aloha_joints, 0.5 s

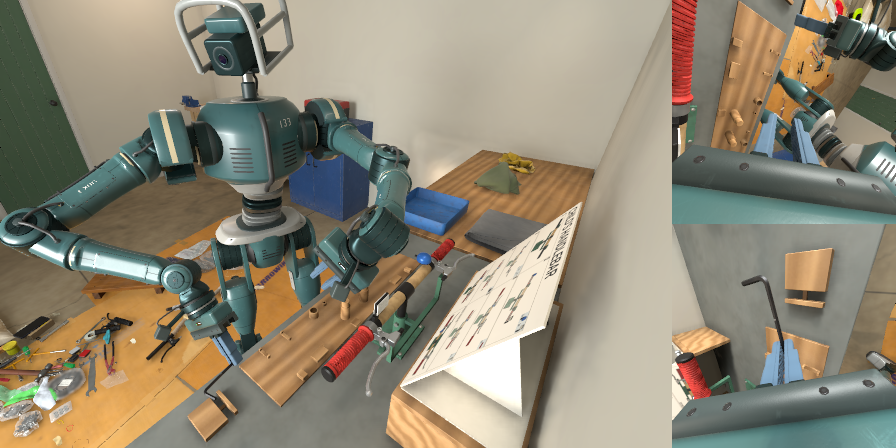R joints 45 63 -79 120 -148 47 126, 434 -200 80, 52 27 -81, -63 -52 -58, 4. L joints 84 3 -82 45 -63 107 -11, 474 -6 254, -59 -24 -77, -64 -44 63, 21. Torso joints 494. Base. Camera 915 -209 656, -77 41 -49, 47 88 0
[1.466, 0.058, -1.439, 0.790, -1.093, 1.873, -0.187, 0.19, 0.790, 1.100, -1.380, 2.101, -2.585, 0.814, 2.191, 0.04, 0.494, 0.000, 0.000, 0.000]

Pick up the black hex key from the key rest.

[1.465, 0.058, -1.440, 0.790, -1.093, 1.872, -0.188, 0.19, 0.806, 1.163, -1.466, 2.229, -2.774, 0.576, 1.875, 0.00, 0.495, 0.000, 0.000, 0.000]
